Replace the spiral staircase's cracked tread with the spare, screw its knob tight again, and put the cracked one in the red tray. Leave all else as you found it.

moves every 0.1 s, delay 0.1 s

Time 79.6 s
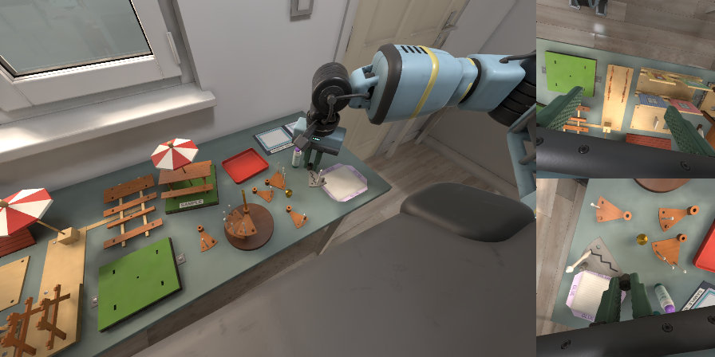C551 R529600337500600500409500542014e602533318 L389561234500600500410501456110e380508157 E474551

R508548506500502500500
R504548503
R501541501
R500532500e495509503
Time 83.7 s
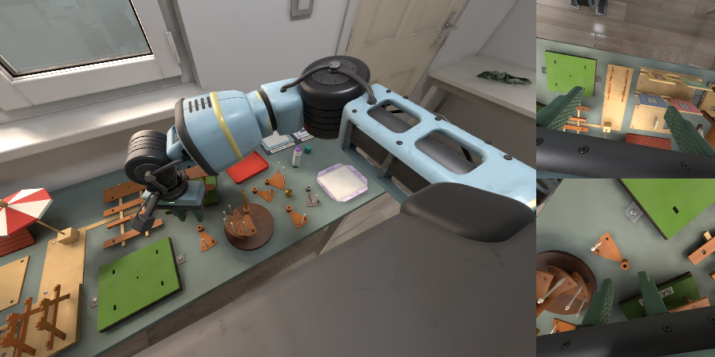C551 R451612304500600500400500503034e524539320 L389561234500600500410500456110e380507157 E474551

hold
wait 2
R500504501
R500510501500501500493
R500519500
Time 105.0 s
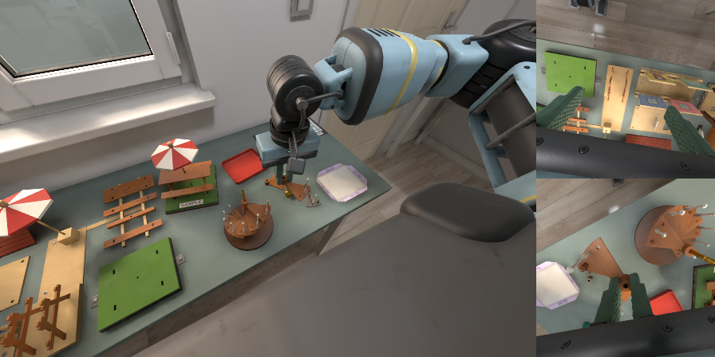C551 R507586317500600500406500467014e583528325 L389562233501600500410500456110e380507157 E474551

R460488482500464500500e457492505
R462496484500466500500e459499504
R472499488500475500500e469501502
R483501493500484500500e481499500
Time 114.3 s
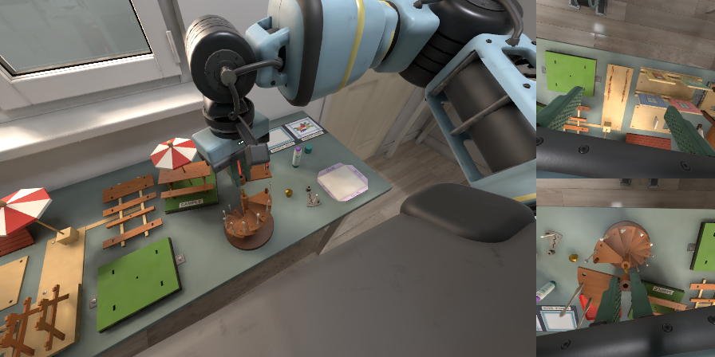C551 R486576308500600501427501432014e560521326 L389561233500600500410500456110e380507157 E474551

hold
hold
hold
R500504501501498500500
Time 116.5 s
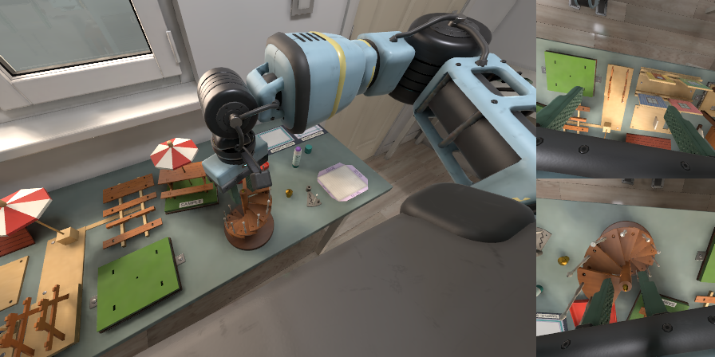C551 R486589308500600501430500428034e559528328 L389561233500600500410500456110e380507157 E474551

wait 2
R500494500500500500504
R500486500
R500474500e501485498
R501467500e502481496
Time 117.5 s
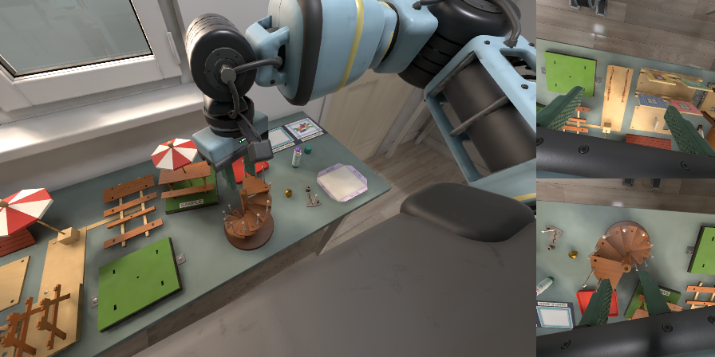C551 R486575308500600501430500429038e561520326 L389562233501600500410501456110e380507157 E474551

R531495526
R538498531500498500500
R539505533e541509495
R537513531500499499500e538511494
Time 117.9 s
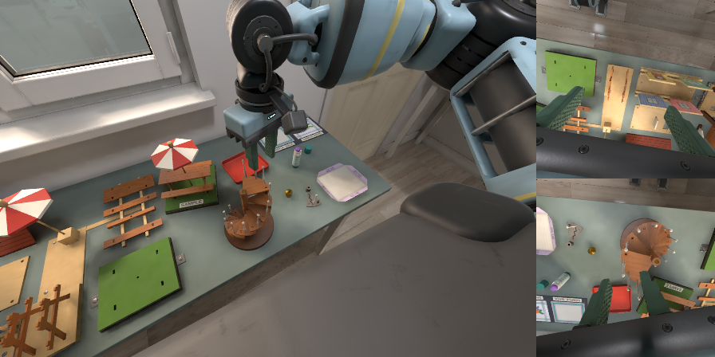C551 R498571319500600500431500427038e575522326 L389561234500600500410501456110e380507157 E474551

R531527526500499499500e530515495
R525539521
R517545515500499500500
R511548510
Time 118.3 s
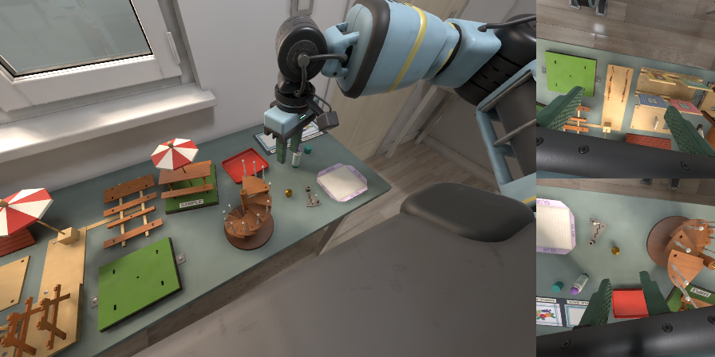C551 R512582330500600500433500426038e588529324 L389561234500600500410501456110e380507157 E474551

R507548507
R505548505
R503546503e499517501
R502542502e498514501
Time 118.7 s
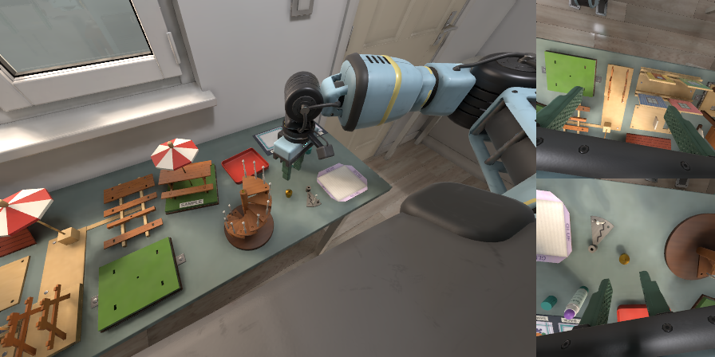C551 R516603334500600500433500426038e591539324 L389562234500600500410500456110e380507157 E474551

R501531501
R500519500
R500509500
R500502500
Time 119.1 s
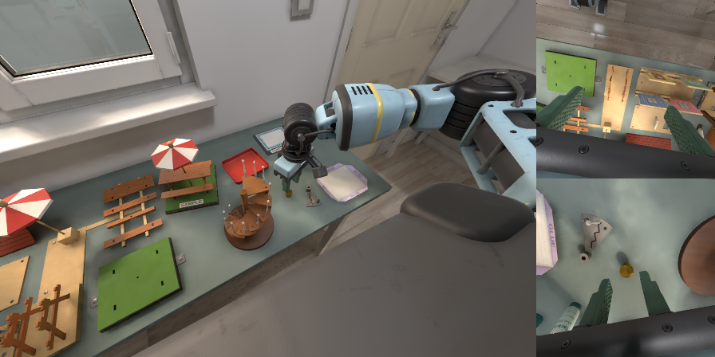C551 R517617334500600500433500426038e590544324 L389561234500600500410500456110e380507157 E474551

hold
hold
R500504500
R499510500500500500495
R499518500
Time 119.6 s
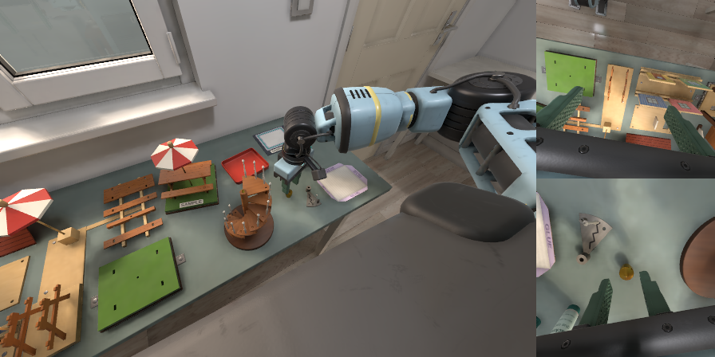C551 R517619334500600500433500426038e590545324 L389561234500600500410500456110e380507157 E474551

R499522500
R500519500
R500513500
hold
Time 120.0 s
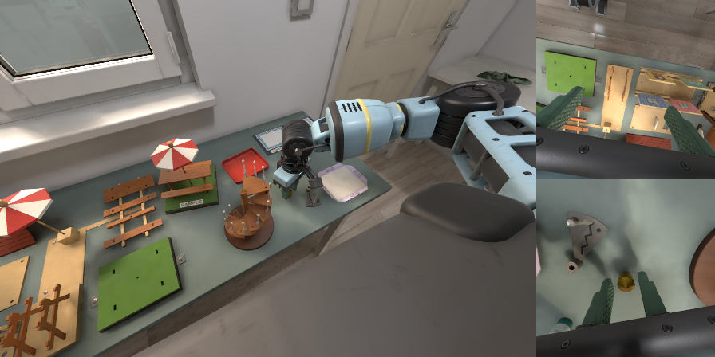C551 R516627334500600500433500426033e589549324 L389561234500600500410500456110e380507157 E474551

R500502500
hold
R500500500500500500479
hold
hold
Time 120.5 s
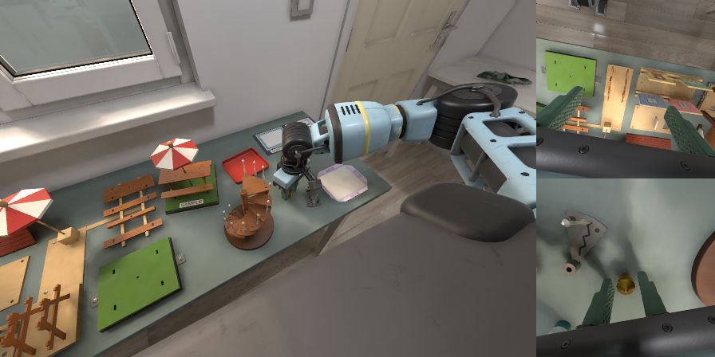C551 R516628334500600500433500426029e589549324 L389561234500600500410500456110e380507157 E474551

hold
hold
hold
R500494500
R500485500
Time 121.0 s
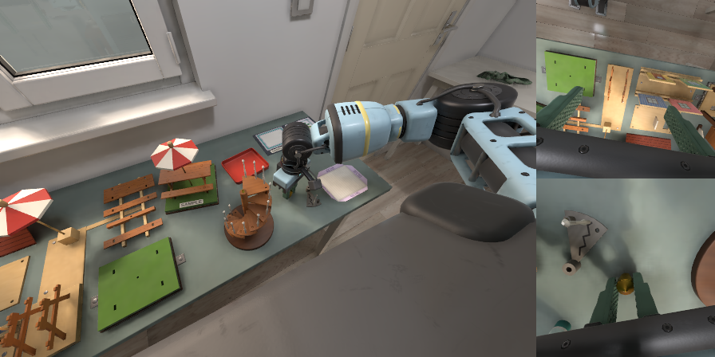C551 R516628334500600500433500426021e588549324 L389561234500600500410500456110e380507157 E474551

R500472500
R500461499e506481499
R499454499500499500500e505477499
R497451498500498500500e503478499
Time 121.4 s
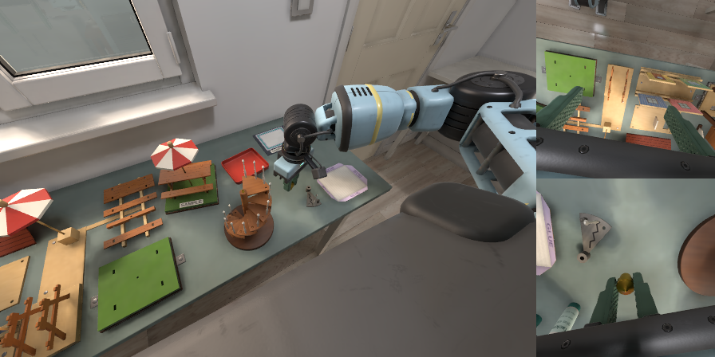C551 R516614334500600500433500426021e590544324 L389561234500600500410500456110e380507157 E474551

R496450496500496500500e501479499
R494451494500495499500e498479500
R491452492500493499500e493478501
R488453489500491500500
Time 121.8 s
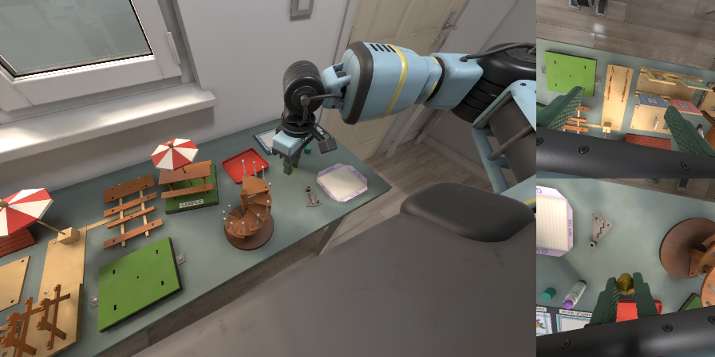C551 R514593332500600501438501422021e591535323 L389562234500600500410500456110e380507157 E474551

R483455485499487500500
R477457481499483500500
R471465475500478500500
R465473470500473500500e463481504
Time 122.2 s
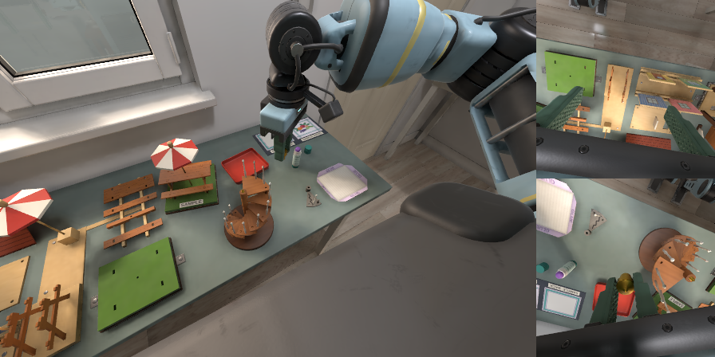C551 R506574325500600500457500410021e584526324 L389561234500600500410500456110e380507157 E474551

R462486468500470500500
R462495468500471500500
R469502474500477500500
R479507482500484500500
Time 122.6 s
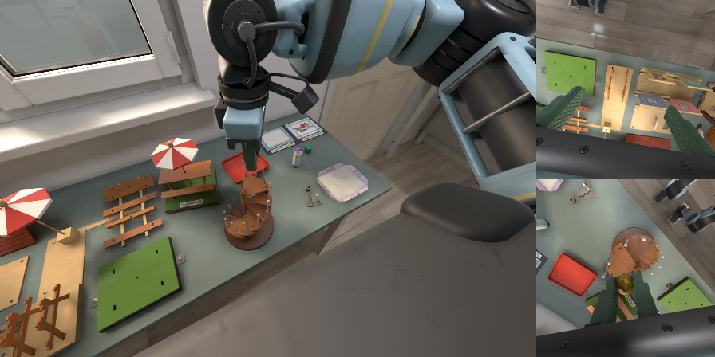C551 R490568311500600500498500400021e567521326 L389561233500600500410500456110e380507157 E474551

R489514491500491500500
R497520497
R500520500e501508502
R500515501e502505502
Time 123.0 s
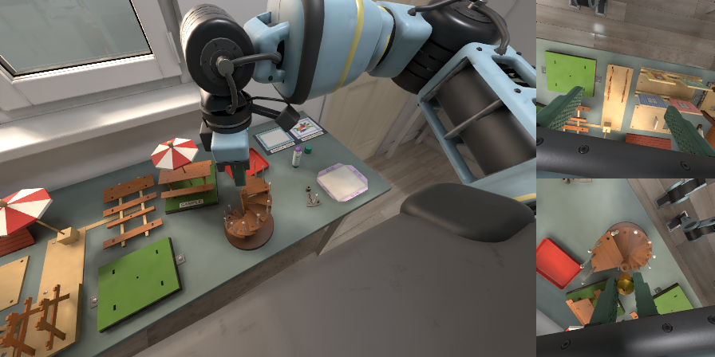C551 R486575307501600500509500400021e559524327 L389561233500600500410500456110e380507157 E474551

R500508500e502503501
Re501501500
hold
R500500500
R500501500
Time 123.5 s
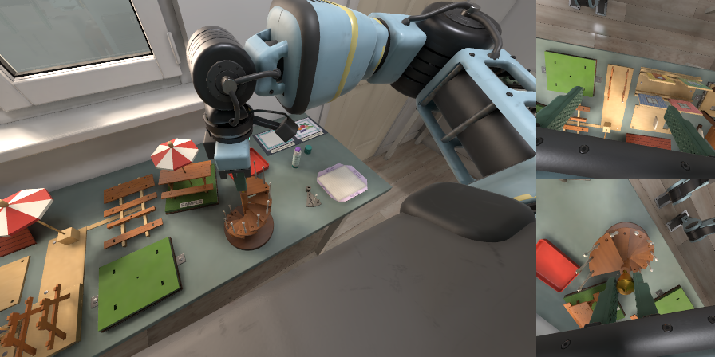C551 R486578308500600501509501400021e560525327 L389562234500600500410500456110e380507157 E474551

R500503501
R500504501
R499505501
R499505500499499501500
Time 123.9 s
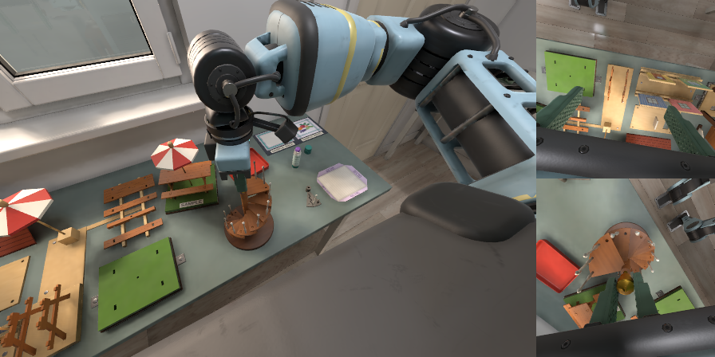C551 R486579308501600501509501400021e560526327 L389562234500600500410500456110e380507157 E474551

R500505500
R500506500500500500500
R500506500
R500505500
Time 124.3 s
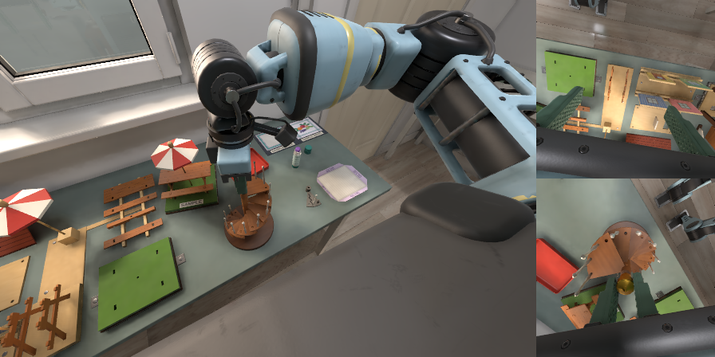C551 R486582308500600500510500400021e560528328 L389562234500600500410500456110e380507157 E474551

R500505500
R500505500
R500503500
R500500501
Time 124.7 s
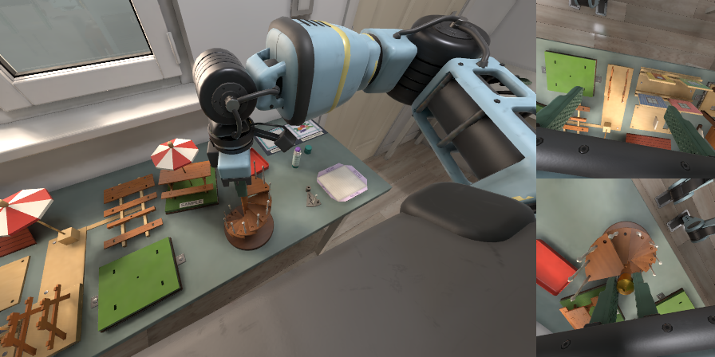C551 R485584308500600500510500400021e560529328 L389562234500600500410500456110e380507157 E474551

hold
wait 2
R500500500
hold
R500501500500504500500
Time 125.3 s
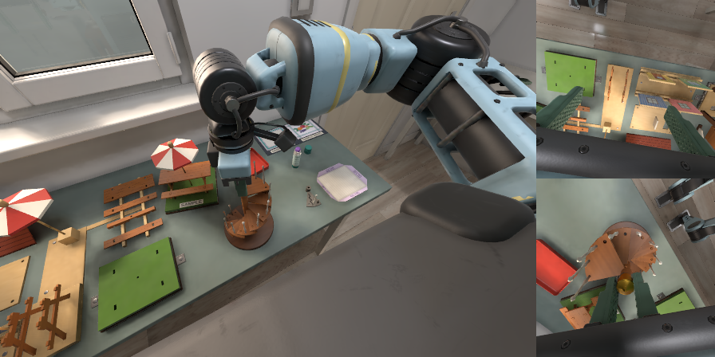C551 R486584308500600500510500400021e560529328 L389562234500600500410500456110e380507157 E474551

R500502500500512500500
R500503500500526500500
R500503500500542500500
R500503500500552500500e500494499
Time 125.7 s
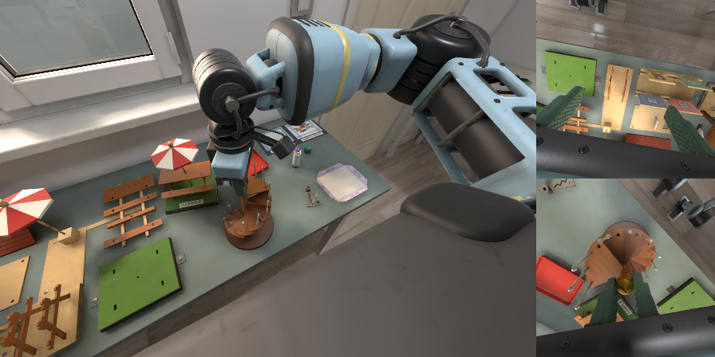C551 R485584308500600500482500402021e560528328 L389562234500600500410500456110e380507157 E474551

R500503500500556500500
R500503500500557500500
R500503501500556501500e502495500
R500503501500555501500
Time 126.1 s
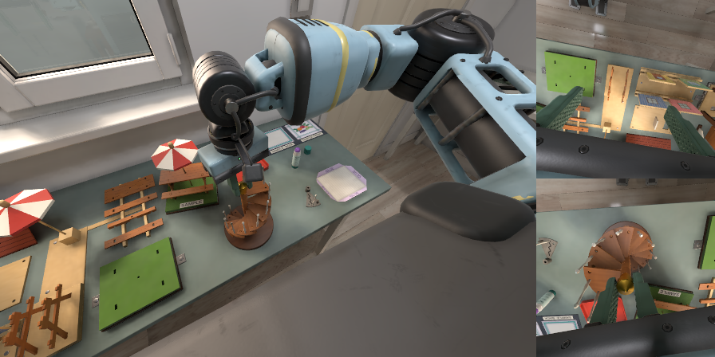C551 R485584308500600500416500446021e559527328 L389562234500600500410500456110e380508157 E474551

R500503500500556500500
R500503500500556500500e501494499
R500503500500556501500
R500503500500556500500
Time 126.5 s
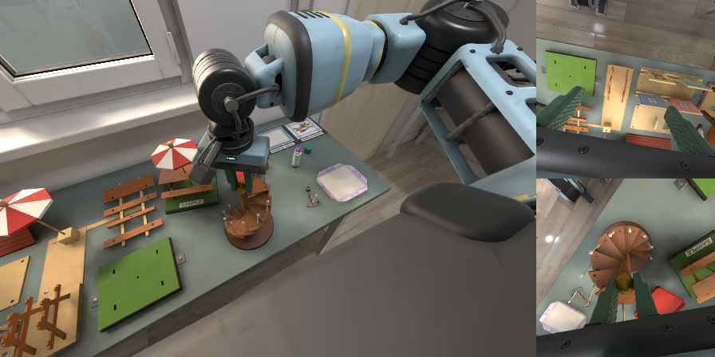C551 R485584308500600500403500526021e560523327 L389561234500600500410500456110e380507157 E474551

R500503501500556500500e499492498
R501503500500556501500
R500503500500556501500
R500503500500556500500e500492498
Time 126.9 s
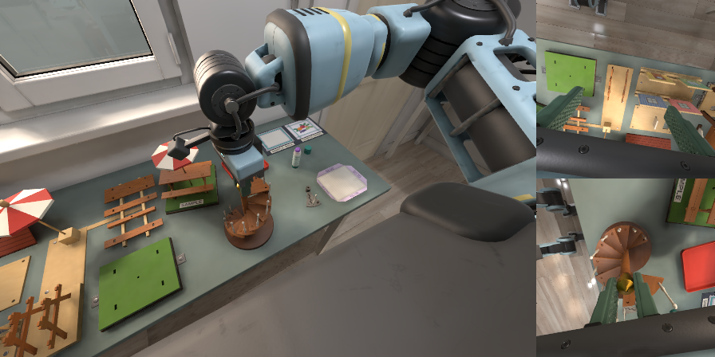C551 R485584308500600500454500589021e560520326 L389562234500600500410500456110e380507157 E474551

R500503500500556500500
R501503500500556500500
R501503500500556500500
R500503500500556500500e499490497
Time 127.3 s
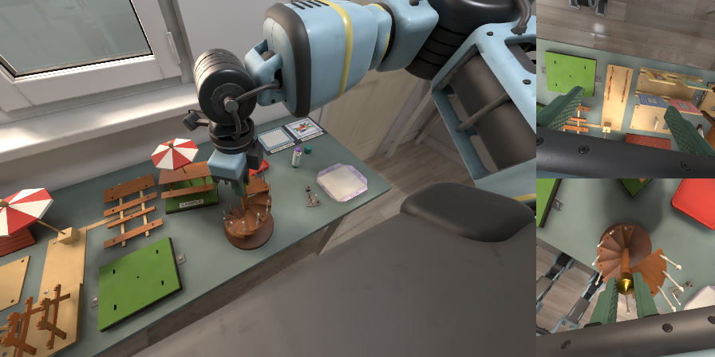C551 R486584308500600500535500594021e559517325 L389562234500600500410500456110e380507157 E474551

R500503500500556500500
R500503500500556500500
R500503500500556500500e499491497
R501503500500556500500
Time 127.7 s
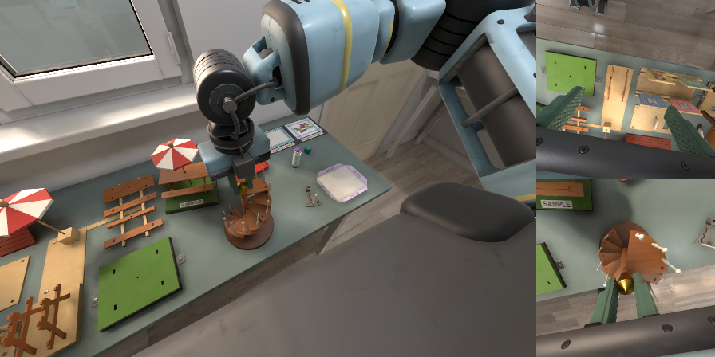C551 R485584308500600500593500538021e559513324 L389562234500600500410500456110e380507157 E474551

R500503500500556501500
R500503500500556501500e498489495
R500503500500556500500
R500503500500550500500
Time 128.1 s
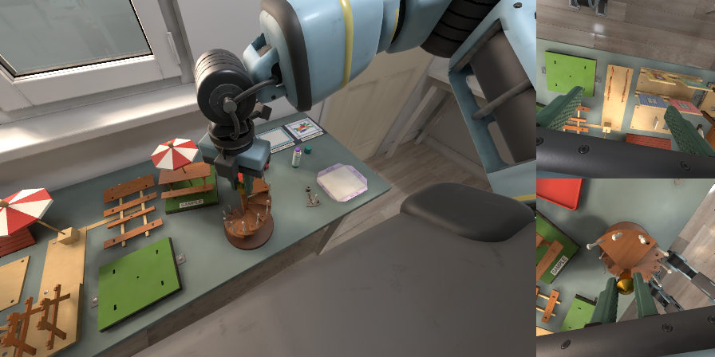C551 R485584308500600500590500457021e558508322 L389561234500600500410500456110e380507157 E474551

R500503500500539500500
R500503500500525500510
R500503500500511500509
hold
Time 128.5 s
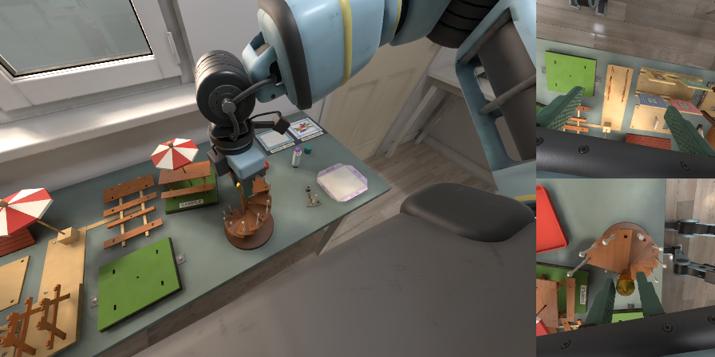C551 R486585308500600500559500419031e557505321 L389561234500600500410500456110e380507157 E474551

R500500500
R500499500500495500500
R500498500500488500500e501499500
R500497500500474500500
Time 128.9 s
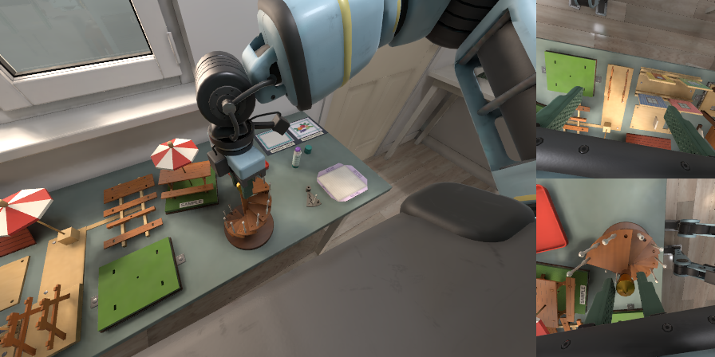C551 R486584308500600500562500422030e557505321 L389561234500600500410500456110e380507157 E474551

R500498500500458500500
R500500500500448500500
R500501500500445500500e503509504
R500501500500445500500
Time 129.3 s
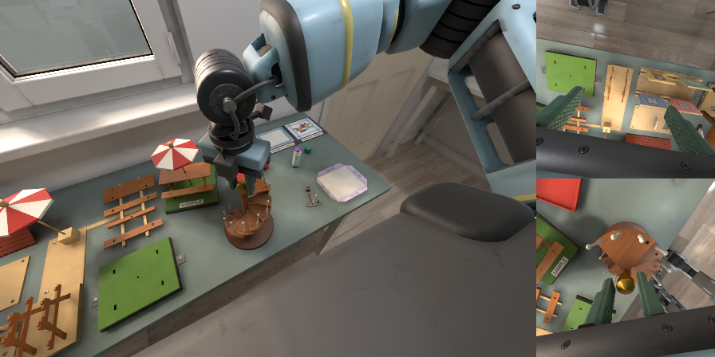C551 R485584308500600500597500475030e558509322 L389562234500600500410500456110e380507157 E474551

R500500500500445500500
R500500500500445500500
R500500500500444500500e501508503
R500500500500445500500
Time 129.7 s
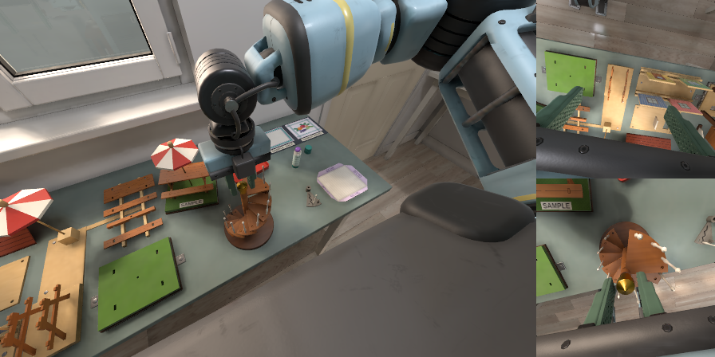C551 R485584308500600500584500554030e559513324 L389561234500600500410500456110e380507157 E474551

R500500500500444500500
R500500500500444500500
R500500501500444500500e500507502
R500500500500445500500
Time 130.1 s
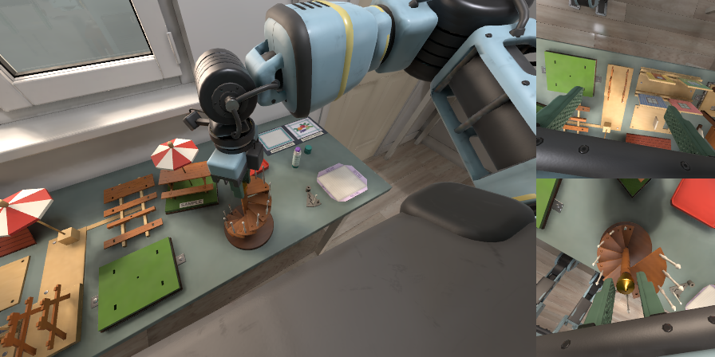C551 R486584308500600500516500599030e560518325 L389562234500600500410500456110e380507157 E474551

R500500499500445500500
R500501500500445500500
R500500500501444500500e499505501
R500500500500445500500
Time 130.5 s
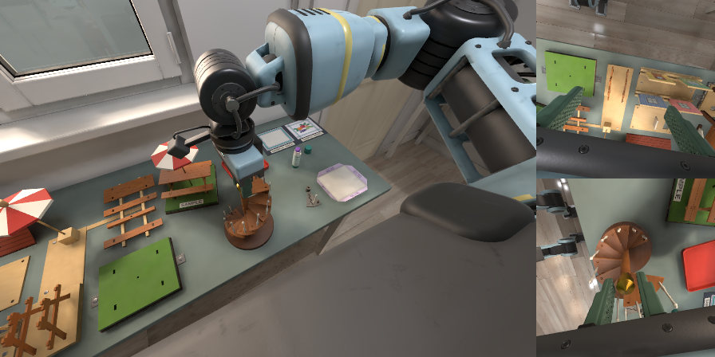C551 R486584308500600500439500579030e560521326 L389562234500600500410500456110e380507157 E474551

R500500500500444500500
R500500500500444500500e499505501
R500500500500445500500
R500500500500444500500
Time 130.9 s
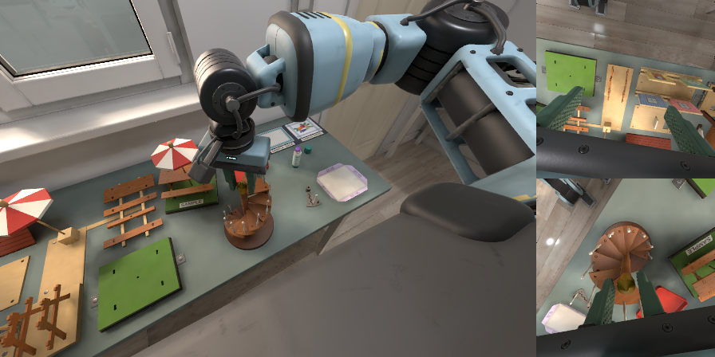C551 R485584308500600500400500507030e560524327 L389562234500600500410500456110e380508157 E474551

R500501500500445500500
R500500500500445500500e499506501
R500500500501445500500
R500500500501444500500e498503500
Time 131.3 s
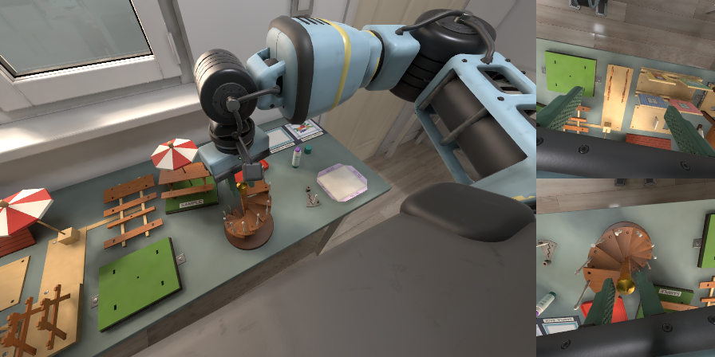C551 R485584308500600500427500432030e560527328 L389562234500600500410500456110e380507157 E474551

R500500500500444500500
R500500500500451500500
R501501500500462499500
R500499500500476500500
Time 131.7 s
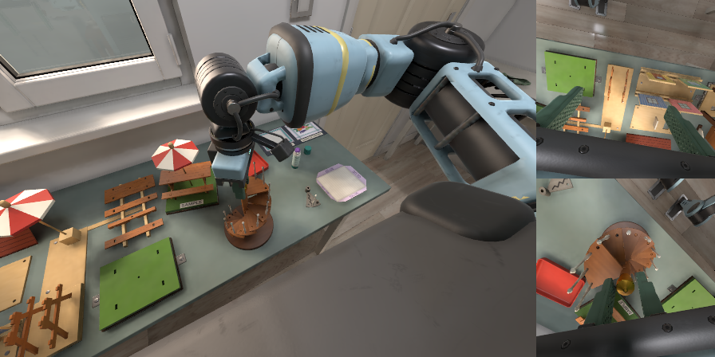C551 R485585308500600500495500400030e560530328 L389563234500600500410501456110e380508157 E474551

R500500500500490500500
hold
hold
R500500500500500500482
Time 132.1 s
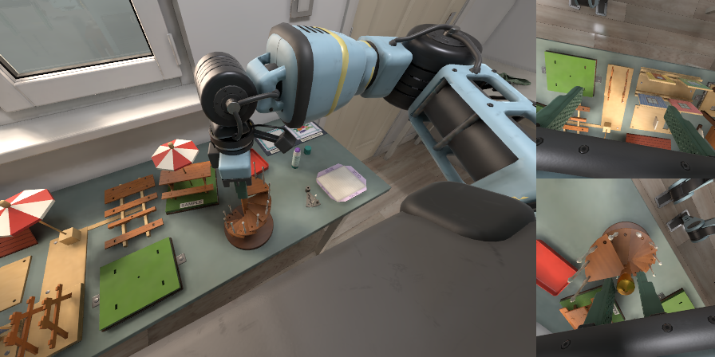C551 R486585308500600500510500400030e560531328 L389563234500600500410500456110e380508157 E474551

hold
hold
hold
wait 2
R500502500500508500500
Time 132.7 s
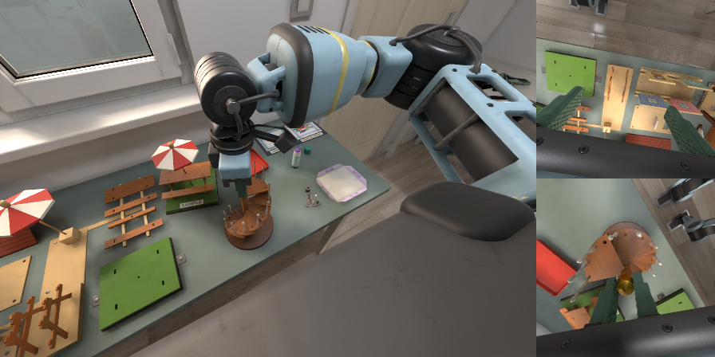C551 R486585308500600500510500400021e560531328 L389562234500600500410500456110e380508157 E474551

R500503500500519500500e501497500
R500503500500535500500
R500503500500548500500
R500503500500554500500e499495499
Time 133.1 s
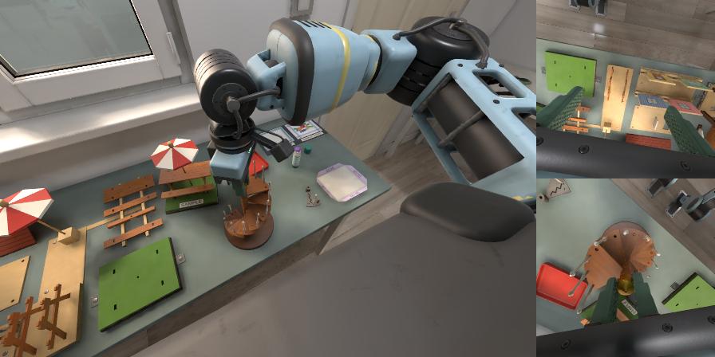C551 R486584308500600500472500404021e560529328 L389562234500600500410500456110e380507157 E474551

R500503500500556500500
R500503501500556500500
R500503501500556500500e499495499
R500504501500556500500
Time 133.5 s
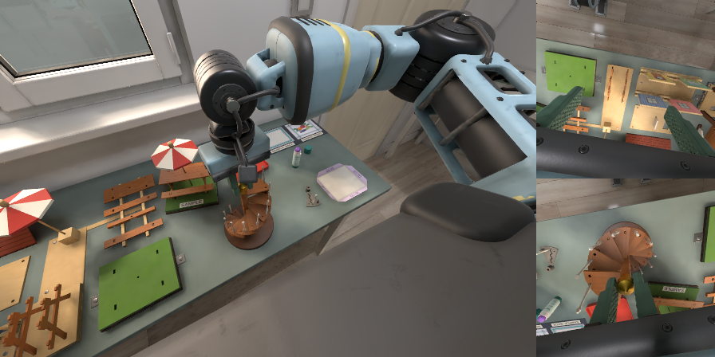C551 R486584308500600500411500455021e560527328 L389562234500600500410500456110e380507157 E474551

R500504501500557500500
R500504501500556500500e500494500
R500504501500556500500e500492498
R501504501500556500500e500492498
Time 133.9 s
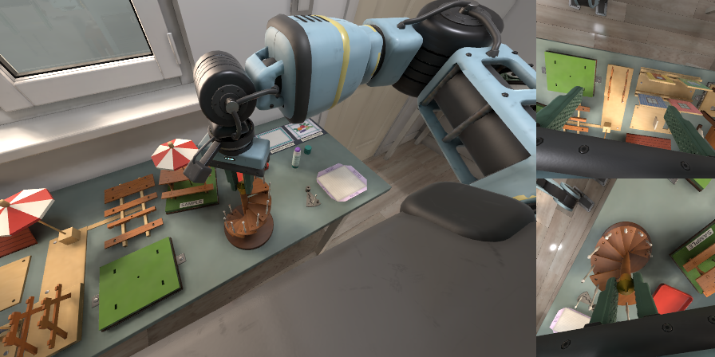C551 R485585308500600500407500535021e559525328 L389562234500600500410500456110e380508157 E474551

R501504501500556500500
R501504501500556500500
R501504500500556500500
R501504500500556500500e500492498
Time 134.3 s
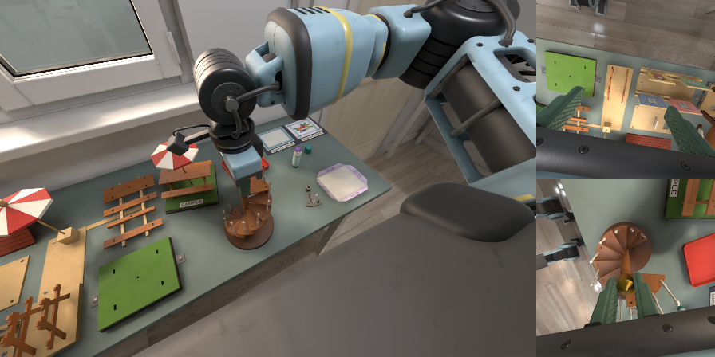C551 R485584308500600500463500593021e560521326 L389561234500600500410500456110e380507157 E474551

R501504500500556500500e498490497
R501504500500556500500
R501504500500557500500
R501504500500556500500
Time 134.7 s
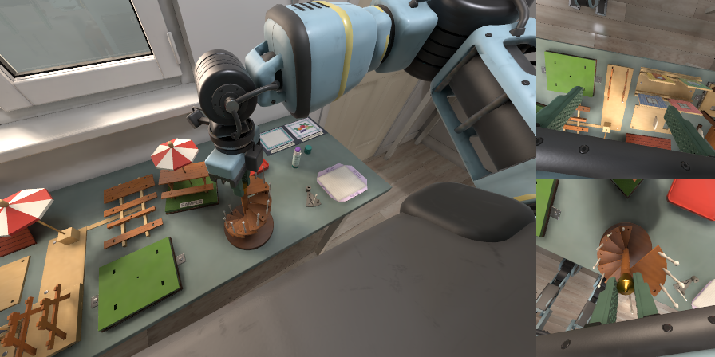C551 R485584308499600500544500590021e560517326 L389562234500600500410500456110e380507157 E474551

R501504500499556500500e499491497
R501504500499556500500
R501504499499557500500
R501504499499556500500
